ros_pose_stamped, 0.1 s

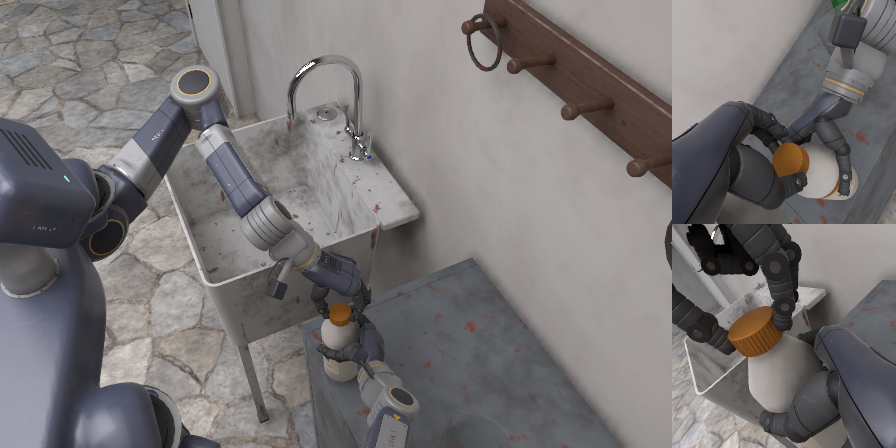R 427 4 1022, -48 73 -48, 84 55 0, 54, tips 16 11 124, 21 79 125, 4 82 125, -12 86 122, -27 85 109. L 437 -7 1113, -1 -3 -100, -86 50 0, 31, tips 21 -24 124, 23 -71 126, 4 -69 125, -10 -43 56, -22 -42 51. Camera 212 -541 2002, 26 61 -75, 91 -41 -3
right_pose: {position: {x: 0.4271, y: 0.0035, z: 1.0225}, orientation: {x: -0.408, y: -0.758, z: -0.244, w: 0.447}}
right_gripper: {position: 0.0544}
right_thumb: {thumb_x: 0.0165, thumb_y: 0.0112, thumb_z: 0.1236}
right_index: {index_x: 0.0209, index_y: 0.0790, index_z: 0.1247}
right_middle: {middle_x: 0.0044, middle_y: 0.0822, middle_z: 0.1253}
right_ring: {ring_x: -0.0122, ring_y: 0.0860, ring_z: 0.1215}
right_little: {little_x: -0.0273, little_y: 0.0847, little_z: 0.1091}
left_pose: {position: {x: 0.4373, y: -0.0069, z: 1.1132}, orientation: {x: 0.499, y: -0.867, z: 0.010, w: 0.014}}
left_gripper: {position: 0.0308}
left_thumb: {thumb_x: 0.0208, thumb_y: -0.0242, thumb_z: 0.1242}
left_index: {index_x: 0.0227, index_y: -0.0711, index_z: 0.1258}
left_middle: {middle_x: 0.0040, middle_y: -0.0689, middle_z: 0.1249}
left_ring: {ring_x: -0.0104, ring_y: -0.0428, ring_z: 0.0558}
left_little: {little_x: -0.0219, little_y: -0.0420, little_z: 0.0508}

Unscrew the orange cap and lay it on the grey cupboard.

right_pose: {position: {x: 0.4289, y: 0.0021, z: 1.0240}, orientation: {x: -0.439, y: -0.739, z: -0.259, w: 0.441}}
right_gripper: {position: 0.0393}
right_thumb: {thumb_x: 0.0207, thumb_y: 0.0553, thumb_z: 0.1120}
right_index: {index_x: 0.0202, index_y: 0.0584, index_z: 0.1210}
right_middle: {middle_x: 0.0045, middle_y: 0.0703, middle_z: 0.1224}
right_ring: {ring_x: -0.0118, ring_y: 0.0794, ring_z: 0.1213}
right_little: {little_x: -0.0268, little_y: 0.0806, little_z: 0.1098}
left_pose: {position: {x: 0.4376, y: -0.0075, z: 1.1126}, orientation: {x: 0.642, y: -0.767, z: 0.006, w: 0.007}}
left_gripper: {position: 0.0158}
left_thumb: {thumb_x: 0.0196, thumb_y: -0.0653, thumb_z: 0.1061}
left_index: {index_x: 0.0204, index_y: -0.0449, index_z: 0.1168}
left_middle: {middle_x: 0.0050, middle_y: -0.0499, middle_z: 0.1166}
left_ring: {ring_x: -0.0107, ring_y: -0.0431, ring_z: 0.0557}
left_little: {little_x: -0.0213, little_y: -0.0413, little_z: 0.0510}
